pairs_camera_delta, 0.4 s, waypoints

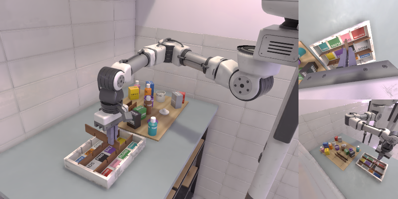R -127 139 713, -6 90 43, -58 32 -75, 4. Base. Camera 562, 6 -90 -44

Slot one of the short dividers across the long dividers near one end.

position x=-4 y=+45 z=-4 rotation rx=+0.3 ry=-7.2 rz=-3.5 grip=-4 | base forward=+0 left=+0 turn_left=+0.0
